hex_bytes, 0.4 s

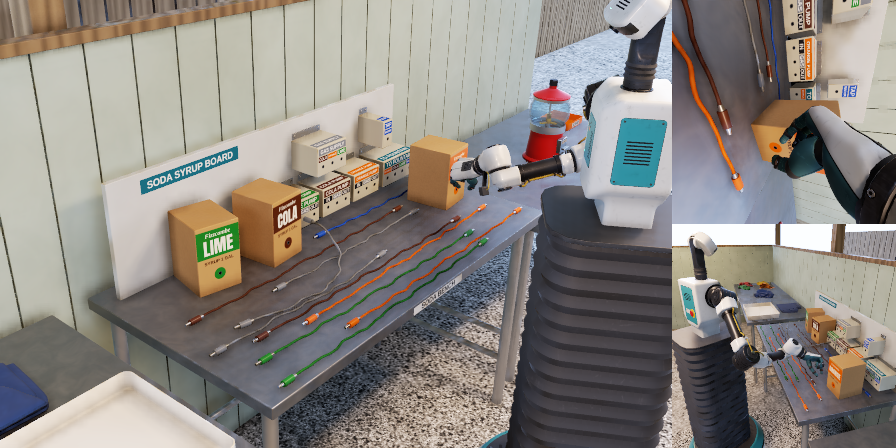R 420 948 2206, 21 75 63, -94 -1 33, 11, tips 15 28 125, 15 65 126, 6 44 74, -10 40 66, -21 39 59. Base. Camera 1053, 0 44 90, 100 -1 0

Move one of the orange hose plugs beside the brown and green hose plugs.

6F05F8A4AA237DDA97E36800800800800800800800800800800800800800800800800800800
